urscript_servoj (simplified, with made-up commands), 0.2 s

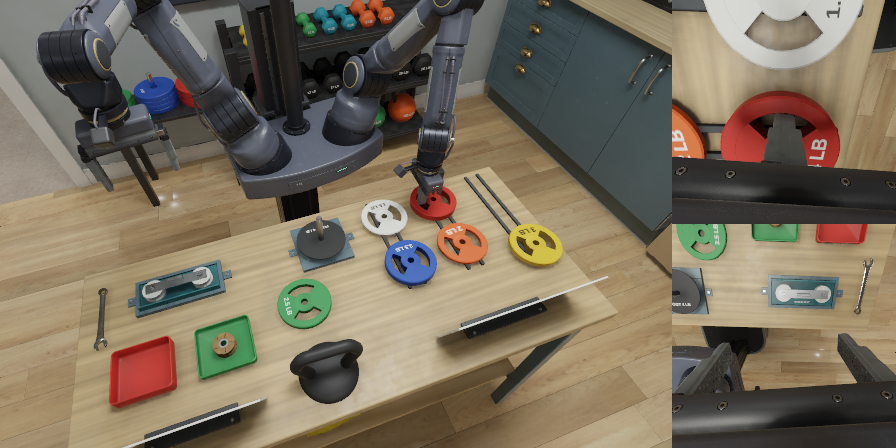R joints -1 -6 -18 87 -21 92 -19, 321 -419 393, 0 0 -100, 0 -100 0, 110. L joints 4 35 -4 125 -47 24 -64, 359 232 39, 0 0 -100, -98 18 0, 0. Torso joints 559. Base. Camera 959 -308 874, -58 25 -77, 43 90 -3
right: servoj([-0.0246, -0.1048, -0.3217, 1.5248, -0.3681, 1.6076, -0.3306])
right: rq_move(0)
left: servoj([0.0637, 0.6088, -0.0756, 2.1854, -0.8155, 0.4255, -1.1112])
left: rq_move(255)
set_torso([0.559])
set_base([0.000, 0.000, 0.0000])

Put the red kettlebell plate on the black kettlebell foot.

left: servoj([0.0516, 0.6648, -0.1133, 2.1758, -0.8523, 0.3736, -1.0776])
left: rq_move(162)
set_base([0.000, 0.000, -0.0001])
